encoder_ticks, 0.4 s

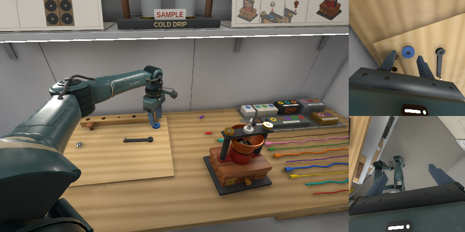R joints -3 117 35 124 -50 98 -134, 290 -299 1080, 0 0 -100, 0 -100 0, 110. L joints 80 51 -86 54 -93 84 -76, 552 463 807, -1 0 -100, -98 -19 1, 56. Torso joints 310. Base. Head 35 35. Camera 102 50 1255, 67 46 -58, 57 -82 0
2017,3379,2443,3458,1479,3160,523,110,2958,2632,1073,2666,991,3007,1184,56,310,0,0,2048,2442,2451

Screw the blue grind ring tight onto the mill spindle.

2017,3379,2443,3458,1479,3160,523,110,2946,2630,1034,2666,1012,2964,1187,56,310,0,0,2048,2441,2451
